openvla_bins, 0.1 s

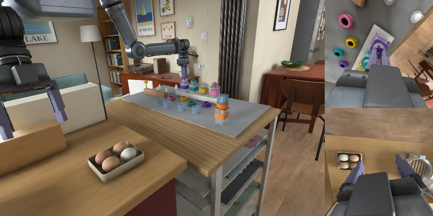R -263 34 391, 30 95 10, -55 26 -79, 94. L 156 -233 1329, 8 93 37, 42 -37 83, 15. Base. Camera 436, -7 -93 -37

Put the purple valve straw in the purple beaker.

128 128 128 128 128 128 255 128 131 129 128 128 128 32 128 128 128
